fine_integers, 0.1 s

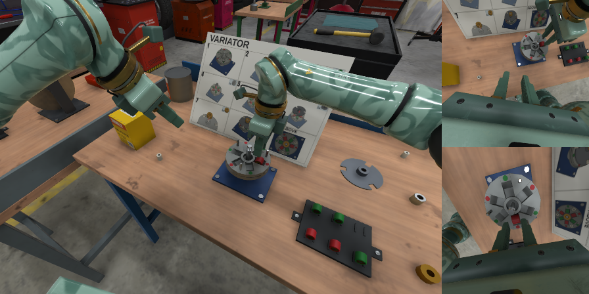R 498 -2 143, -1 1 -100, 96 -27 -1, 25. L 423 195 268, 39 -32 -86, -64 -77 -1, 27. Base. Camera 120 19 519, 68 16 -72, 23 -97 0
49803,-188,14322,-24936,-18838,24,2467,42313,19509,26839,27052,-9808,7337,2655,0,0,0

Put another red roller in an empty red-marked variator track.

47821,-2247,16215,-24925,-18845,35,2467,42304,19510,26835,27055,-9809,7337,2655,-1,6,0
